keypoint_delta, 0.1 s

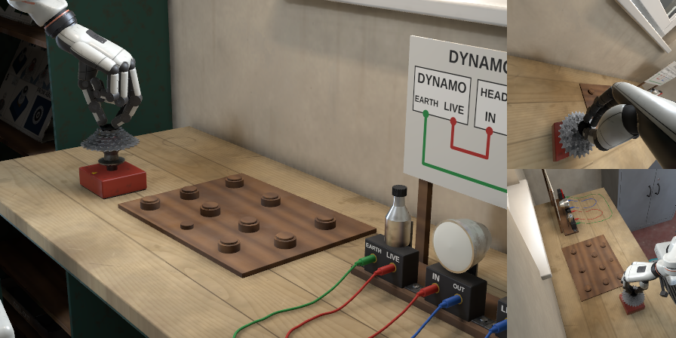R -292 429 1644, -2 100 2, 100 2 -6, 11, tips 20 51 176, 33 83 178, 9 82 177, -14 57 94, -31 55 85. Camera 581, 0 31 95, 100 1 0

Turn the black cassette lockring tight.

R498510502501501508503500481t502498501i500500500m499501501r500500500l500500500
